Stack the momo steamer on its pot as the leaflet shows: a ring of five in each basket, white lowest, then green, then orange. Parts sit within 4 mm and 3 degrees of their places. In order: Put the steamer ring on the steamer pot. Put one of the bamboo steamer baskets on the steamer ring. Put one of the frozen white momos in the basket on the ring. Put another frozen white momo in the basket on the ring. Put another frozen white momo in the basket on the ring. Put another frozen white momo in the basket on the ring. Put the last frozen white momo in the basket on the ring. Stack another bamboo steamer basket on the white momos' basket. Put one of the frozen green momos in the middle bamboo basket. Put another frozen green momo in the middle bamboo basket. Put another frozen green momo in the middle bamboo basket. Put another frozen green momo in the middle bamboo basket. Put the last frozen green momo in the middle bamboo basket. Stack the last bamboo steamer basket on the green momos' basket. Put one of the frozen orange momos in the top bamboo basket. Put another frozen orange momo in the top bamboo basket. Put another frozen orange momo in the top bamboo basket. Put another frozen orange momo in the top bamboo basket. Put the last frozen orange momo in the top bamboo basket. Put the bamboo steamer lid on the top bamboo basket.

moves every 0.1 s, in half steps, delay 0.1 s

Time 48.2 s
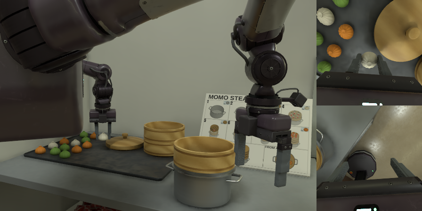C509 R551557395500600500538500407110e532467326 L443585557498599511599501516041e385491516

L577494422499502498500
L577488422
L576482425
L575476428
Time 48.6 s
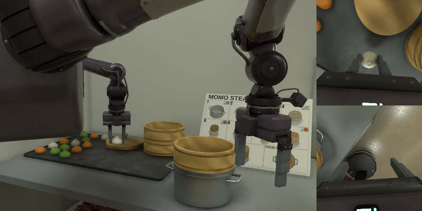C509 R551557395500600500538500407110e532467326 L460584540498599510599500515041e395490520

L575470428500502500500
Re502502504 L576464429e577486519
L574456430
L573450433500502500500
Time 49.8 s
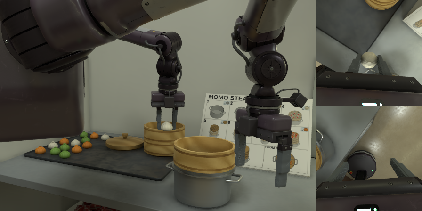C509 R551558395500600500538500407110e532467326 L510556496498599511599500513041e449462514

L568474422e581474443
L566484419e580482436
L559498422500502500500e574486435
L547516433e564502445
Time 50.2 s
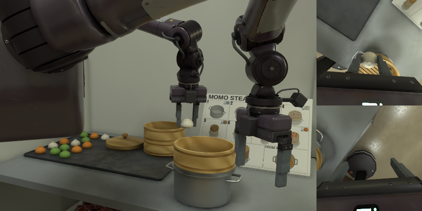C509 R551558395500600500538500407110e532467326 L527552476498599511599500511041e465457500

L528542459e547524469
L510562484e532536488
L499562498e522542500
L496548502e515538503
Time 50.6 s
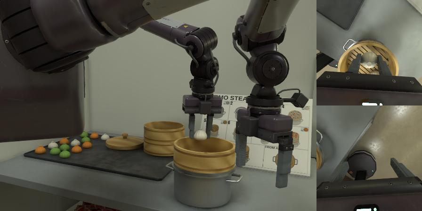C509 R551558394499600500538501407110e532467326 L531562470498599511599500511041e473463496

L496526502
hold
L497498499
hold
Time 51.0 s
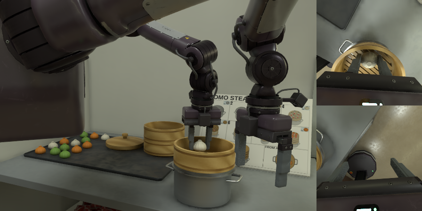C509 R551558395500600500538500407110e532467326 L531567470499599511599500511041e474466497

hold
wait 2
L499498498
hold
hold
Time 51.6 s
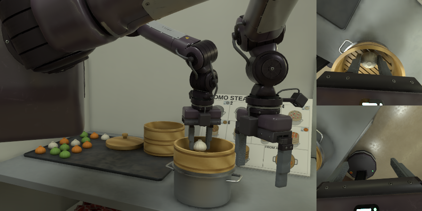C509 R551558395500600500538500407110e532467326 L531567470499599511599500511041e474466496

hold
L497508504
L496518506
L496518505
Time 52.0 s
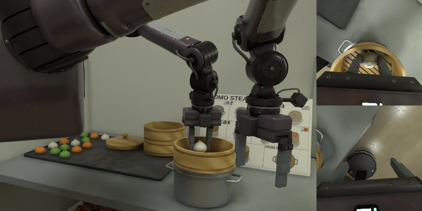C509 R551558395500600500538500407110e532467326 L531569471499599511599500511041e474467497

L496514502
L497508499
L497504499500500500510
L498502501500500500508
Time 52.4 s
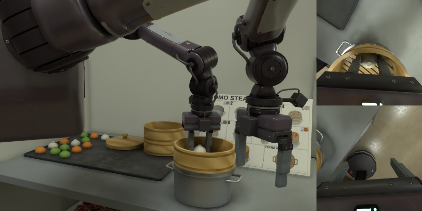C509 R551558395500600500538500407110e532467326 L531571471499599511599500511041e474468497

hold
hold
L497496499
L497474499
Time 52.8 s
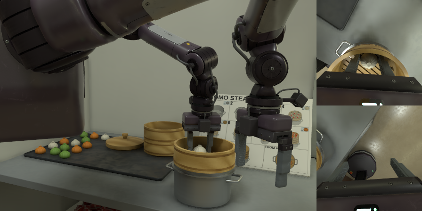C509 R551558395499600500538500407110e532467326 L531572471499599511599500511049e475468497

L497450499
L496432500
L491424505
L474440520e469466514
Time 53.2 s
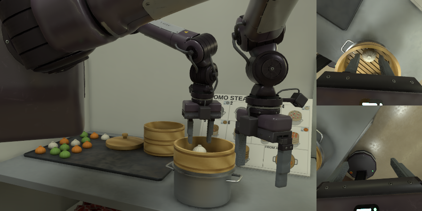C509 R551558395499600500538501407110e532467326 L530556472499599511599500511049e471462498

L454466537498502501503e455476530
L434490554
L420510564498504501500
L418530564497506499500
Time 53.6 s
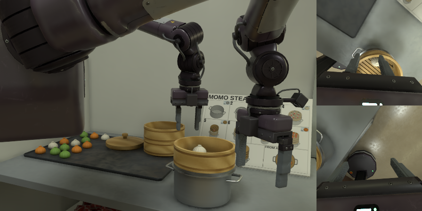C509 R551558395499600500538501407110e532467326 L518555482499600510600500509049e457459508

L426544561499506498500
L432558555500506500500
L437566548498508501500
L439570547498508501500e447550532
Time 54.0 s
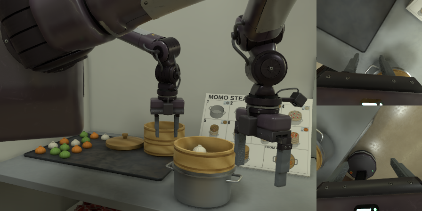C509 R551557395500600500538500407110e532467326 L503567495500600508600500504052e442467518

L439572547498506501500e440566533
L434564552498506501500e427566529
L430552556499506498500e418564520
L423540560499506498500e409554511
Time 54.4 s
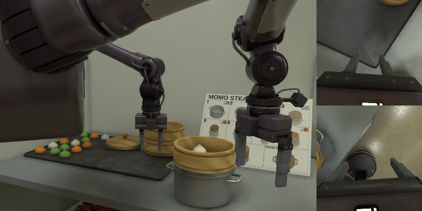C509 R551558395499600500538500407110e532467326 L489582507500600506600500499052e425481524

L420528564498506501500e409536502
L420516564498506501500e407530494
L418506564500506500500
L417500565500508500500
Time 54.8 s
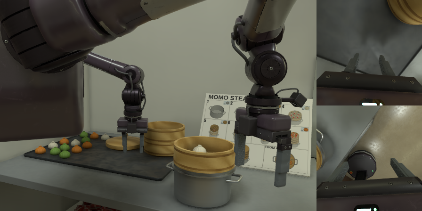C509 R551558395500600500538500407110e532467326 L471586522500600505600500494052e402489523

L417498565498508501500
L418498564498506501500
L418498564498506501500
L418498564500506500500e451502476
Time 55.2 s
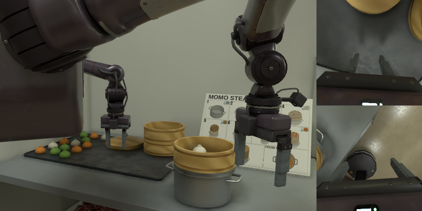C509 R551557395500600500538500407110e532467326 L452586537500600503599500489052e385494516

L417498565500508500500e461500477
L417498565498508501500e469506480
L418498564498506501500e479504486
L418500564498506501500e486490491
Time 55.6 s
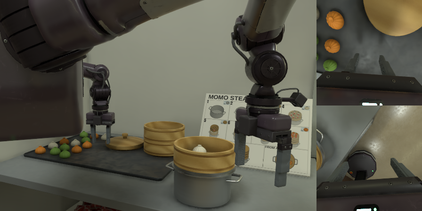C509 R551557395500600500538500407110e532467326 L434586552500600502599500483052e377494511

L418498564500506500500e496486500
L418496567500506500500
L419498566500506500500
L422498563500506500500
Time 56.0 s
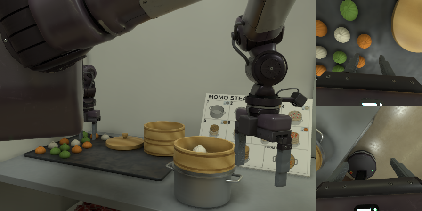C509 R551557395500600500538500407110e532467326 L416586568501600500598500479052e376491511

L425500559
L441502546501502502500
L459502530
L479500515
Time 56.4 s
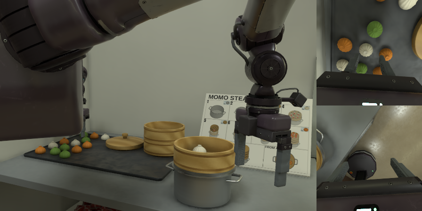C509 R551557395500600500538500407110e532467326 L403587579500600500597500476052e380490513

hold
hold
L500498496
L500502496
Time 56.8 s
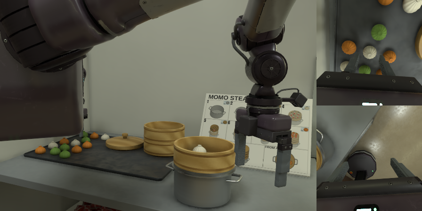C509 R551558395500600500538500407110e532467326 L402587579500600500597500477052e380490514

L500516496
L500530496
L501536497
L501536497
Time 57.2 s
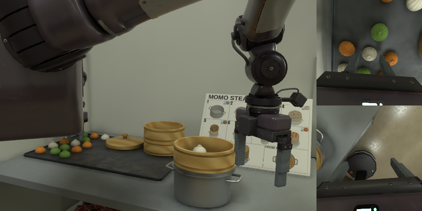C509 R551557395500600500538500407110e532467326 L402593579500600500597500477052e383491515

L501528497
L498518496
L498508496
hold
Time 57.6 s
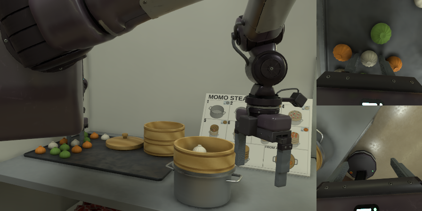C509 R551558395500600500538500407110e532467326 L402599579500600500597500477052e385491516

hold
L499496498500500500460
L499496498500500500460
L498498496500500500460
L498498496
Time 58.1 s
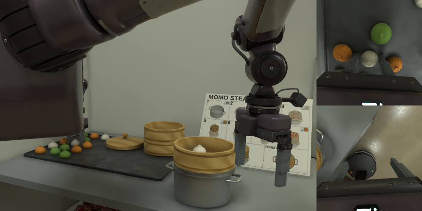C509 R551557395500600500538500407110e532467326 L402598579500600500597500477042e385491516

L498498496500500500490
L499498498500500500490
L499494498500500500490
L499476498e493508495
L500454496e480504488
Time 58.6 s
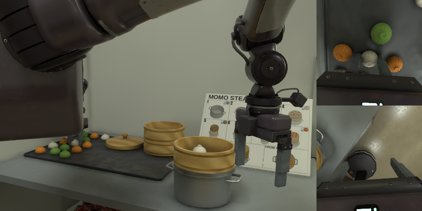C509 R551558395500600500538500407110e532467326 L402598579499600500597500477041e384492516

L504436491e477498487
L508430485
L531444464e476488483
L553466441e477476485
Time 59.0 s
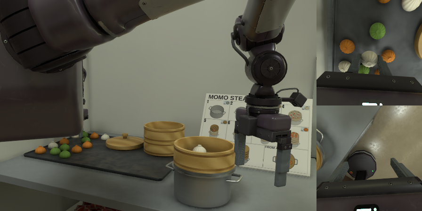C509 R551557395500600500538500407110e532467326 L404584577500600500597500477041e377490511

Re501498506 L566482428500502500500e485474488
L572494422499504498500e489482492
L573498420499506498500e498486496
L573498420
